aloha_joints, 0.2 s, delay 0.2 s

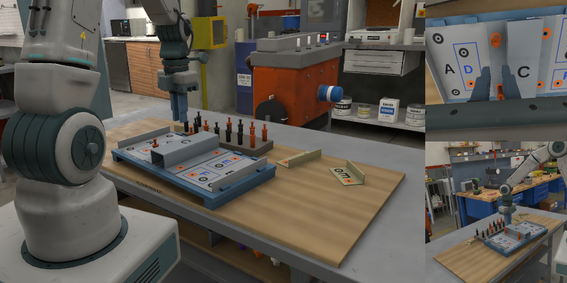R joints -5 17 3 116 -1 47 28, 484 58 996, -1 0 -100, -33 -95 0, 17. Torso joints 528. Camera -271 -437 1254, 83 44 -35, 45 -89 -5
[-0.084, 0.302, 0.058, 2.021, -0.019, 0.828, 0.485, 0.15, 0.528]

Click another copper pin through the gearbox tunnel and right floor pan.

[-0.011, 0.572, 0.033, 1.619, -0.019, 0.957, 0.384, 0.18, 0.528]
